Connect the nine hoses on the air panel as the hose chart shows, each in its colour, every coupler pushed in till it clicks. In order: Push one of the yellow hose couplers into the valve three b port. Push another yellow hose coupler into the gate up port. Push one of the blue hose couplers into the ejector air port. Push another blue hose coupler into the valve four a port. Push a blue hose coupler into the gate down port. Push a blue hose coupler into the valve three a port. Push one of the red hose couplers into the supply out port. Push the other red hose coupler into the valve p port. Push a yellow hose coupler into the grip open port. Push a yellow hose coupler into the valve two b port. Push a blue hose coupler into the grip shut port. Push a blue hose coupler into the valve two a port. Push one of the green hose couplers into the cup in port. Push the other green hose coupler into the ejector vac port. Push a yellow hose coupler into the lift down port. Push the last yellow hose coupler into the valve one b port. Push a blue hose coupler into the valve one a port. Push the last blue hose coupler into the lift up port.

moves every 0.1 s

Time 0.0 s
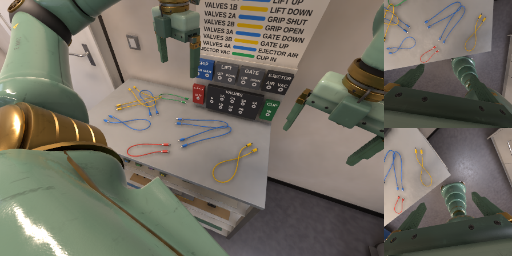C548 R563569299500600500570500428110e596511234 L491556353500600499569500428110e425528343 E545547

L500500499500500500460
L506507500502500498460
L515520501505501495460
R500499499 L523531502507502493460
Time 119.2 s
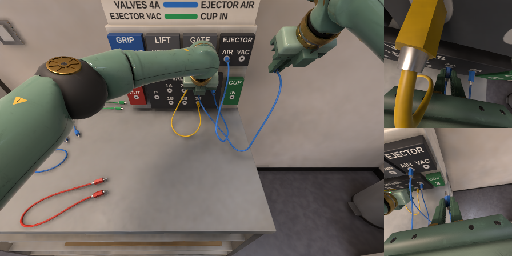C546 R558555357495582557600500508012e610547287 L508592383501582557600500498013e454537304 E500546

L499500508
hold
L499500503
L499500501
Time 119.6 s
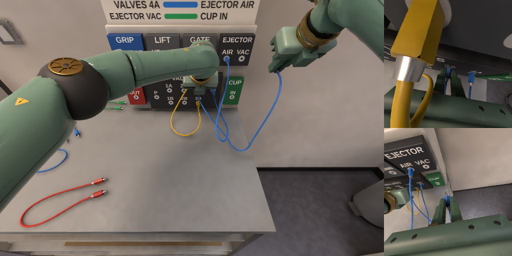C546 R558555357495582557600500508012e609547286 L508592384501582557600500498013e455538304 E500546

L500500500
hold
hold
L500499500
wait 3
L500499500500500500515
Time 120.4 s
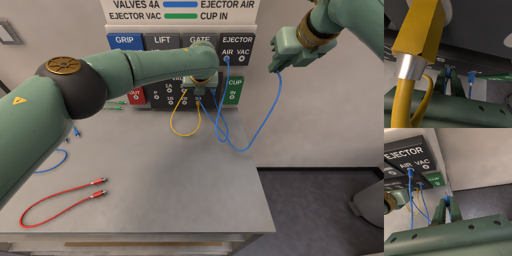C546 R558555357495582557600500508012e609547286 L508592383501582557600500498013e454537304 E500546

hold
L500500499
hold
L500497498
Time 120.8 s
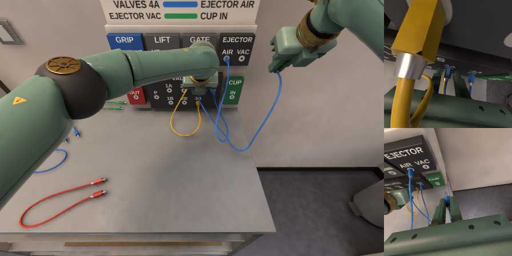C546 R558555357495582557600500508012e609547286 L508592383501582557600500498028e454537304 E500546

L500485491
L500471482
L500460475
R498499499 L499454472
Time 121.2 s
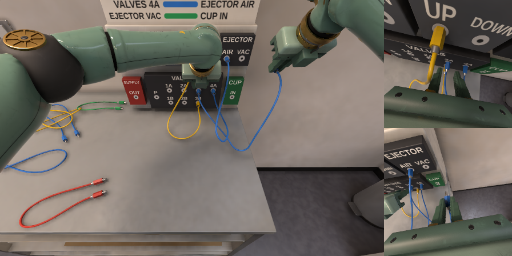C546 R558555357495582557600500508012e610547286 L508582377501582558600500498028e448529304 E500546

R490499501500501500500 L497453471e482463492
R480499503 L493453471
R472498505500502499500 L482458473500500500500
R469498506 L470466476499501500500
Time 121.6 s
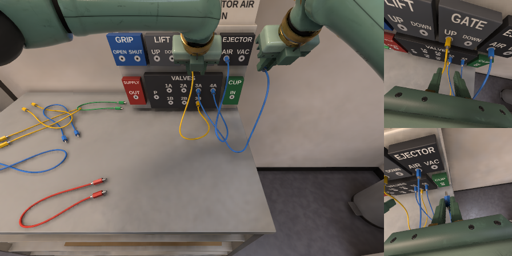C546 R550555359497582557600500506012e604545290 L504562365501581558600500498028e438514300 E500546

R465499506500502500500 L459481476499502500500
R464498507501502501500 L453495475
R464498507501502500500 L450502475499501500500
R464498506500502500500 L450505474499502500500
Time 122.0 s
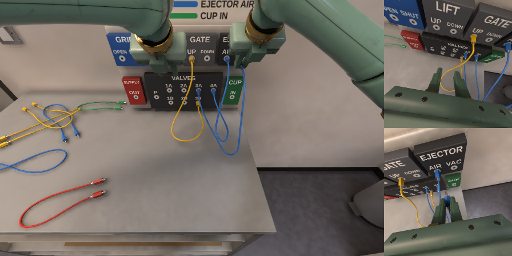C546 R533554363499582557600499502012e592542297 L482558353504582558600499494028e416509295 E500546

R464499506500502500500 L450506474
R464499507 L449506475499501501500
R466500506501501501500e469500508 L450506475499502501500
R470502506501502501500 L450506475
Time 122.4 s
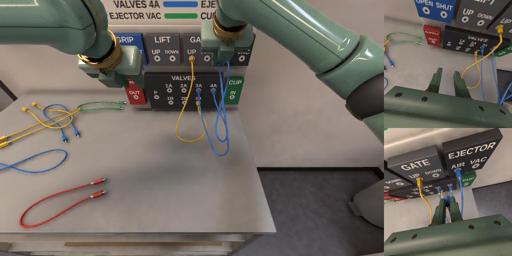C546 R517555366500582557600500500012e577540302 L460561343505582558600500491028e393513284 E500546

R480506511 L452506475499501500500
R489510516 L455506476499501500500
R496510519 L461505480500501501500
R499507519 L465504482500501501500
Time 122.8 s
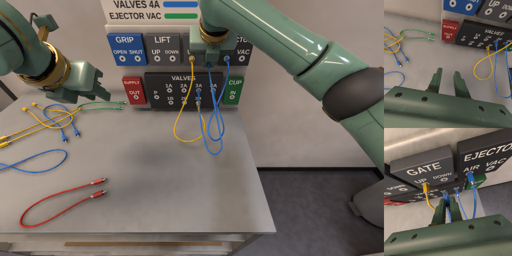C546 R513559373501582557600500499012e569541304 L442563333506581558599500489028e376521269 E500546

R500504516 L471503485499501500500
R501502513 L478503488
R502501508 L488502493
L496500498500500501500
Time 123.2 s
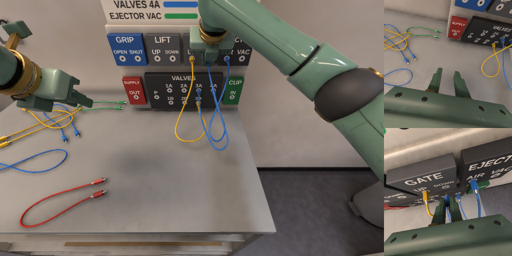C546 R513560378501582557600500499012e566542304 L433564330507582557599499488028e369526259 E500546

hold
hold
hold
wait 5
R501499501
